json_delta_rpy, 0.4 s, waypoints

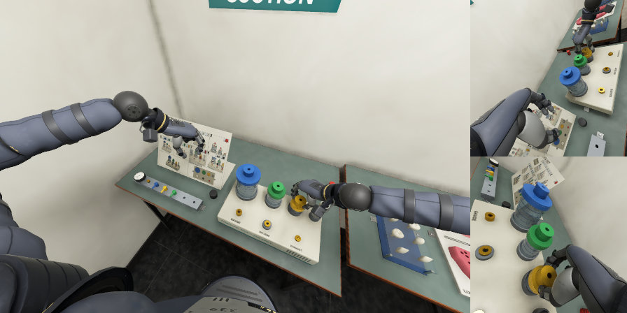R 462 -179 908, 1 1 -100, 80 61 1, 33, tips 15 22 124, 23 70 125, 5 70 124, -10 40 62, -21 39 56. L 478 240 1081, 0 0 -100, -64 77 0, 34, tips 15 -22 125, 24 -71 125, 7 -71 126, -10 -41 65, -21 -39 60. Base. Camera 126 16 1472, 67 13 -73, 19 -98 0

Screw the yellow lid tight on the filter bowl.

{"right": {"position": {"x": 0.1, "y": -1.8, "z": -20.6}, "rotation": {"roll": -0.2, "pitch": 0.5, "yaw": -0.2}, "grip": 0.18, "thumb": {"thumb_x": 4.2, "thumb_y": 40.1, "thumb_z": -15.9}, "index": {"index_x": -1.6, "index_y": -20.6, "index_z": -6.7}, "middle": {"middle_x": 0.1, "middle_y": -19.4, "middle_z": -7.4}, "ring": {"ring_x": 0.0, "ring_y": 0.0, "ring_z": -3.9}, "little": {"little_x": 0.0, "little_y": 0.4, "little_z": -2.8}}, "left": {"position": {"x": 1.7, "y": -0.3, "z": -0.8}, "rotation": {"roll": 0.0, "pitch": 0.1, "yaw": 0.0}, "thumb": {"thumb_x": 0.1, "thumb_y": 0.1, "thumb_z": 0.0}, "index": {"index_x": 0.0, "index_y": -0.1, "index_z": 0.0}, "middle": {"middle_x": 0.0, "middle_y": -0.1, "middle_z": 0.0}, "ring": {"ring_x": 0.0, "ring_y": 0.4, "ring_z": -0.6}, "little": {"little_x": 0.3, "little_y": -0.1, "little_z": 0.1}}, "base": {"forward": 0.1, "left": 0.0, "turn_left": 0.0}}
